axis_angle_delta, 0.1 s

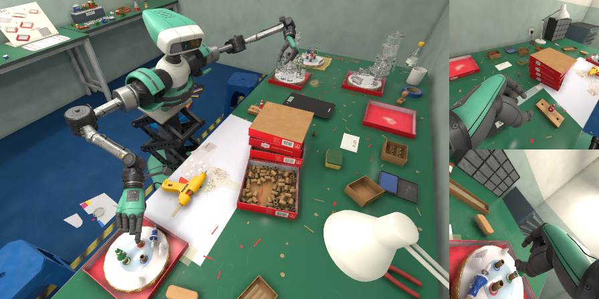R 516 -703 138, 21 -48 -85, 65 -58 49, 17, tips 15 25 125, 15 71 126, 6 43 74, -10 40 67, -21 39 60. L 539 400 260, -24 -62 -74, -93 37 -1, 16, tips 15 -25 124, 15 -68 126, 7 -43 74, -10 -40 66, -21 -39 60. Base. Camera 921 -846 809, -38 61 -70, 86 51 -2

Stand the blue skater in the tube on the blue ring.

right position: -0.1 0.6 -0.4; rotation: 0.29 -0.50 -0.82 9.6; gripper: 1.8; thumb: 0.0 0.0 0.0; index: 0.0 0.0 0.0; middle: 0.0 0.0 0.0; ring: -0.1 0.0 -0.1; little: 0.0 0.0 0.0
left position: 0.0 0.0 0.0; gripper: 1.6; thumb: 0.0 0.0 0.0; index: -0.1 0.1 0.0; middle: 0.0 0.0 0.0; ring: 0.0 0.0 0.0; little: 0.0 0.0 0.0
